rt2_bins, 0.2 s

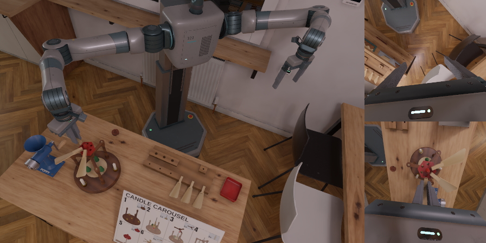R 369 -709 298, 0 0 -100, 61 -79 0, 11. L 500 316 405, 0 0 -100, 0 100 0, 128. Base. Camera 1006 -607 1185, -50 33 -80, 44 89 10

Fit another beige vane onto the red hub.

0 128 128 128 128 128 128 241 128 128 128 128 128 128 0 128 128 128
